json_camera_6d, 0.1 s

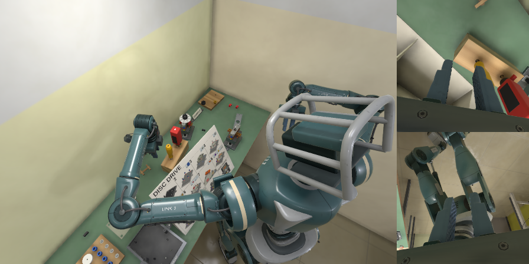R 452 -17 959, -2 92 39, 100 4 -4, 20. L -192 91 855, 2 59 80, 4 -80 59, 29. Base. Camera 958, -1 -60 -80
{"right": {"position": [0.452, -0.017, 0.959], "rotation": [0.050, -0.392, 0.919, 0.999, 0.036, -0.040], "gripper": 0.020}, "left": {"position": [-0.192, 0.091, 0.855], "rotation": [-0.999, -0.024, 0.038, 0.042, -0.804, 0.593], "gripper": 0.029}, "base": [0.000, 0.000, 0.000]}

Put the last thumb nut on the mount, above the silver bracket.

{"right": {"position": [0.452, -0.017, 0.959], "rotation": [0.051, -0.392, 0.918, 0.999, 0.035, -0.040], "gripper": 0.020}, "left": {"position": [-0.229, 0.144, 0.865], "rotation": [-0.966, 0.216, -0.145, -0.260, -0.771, 0.582], "gripper": 0.029}, "base": [0.000, 0.000, 0.000]}
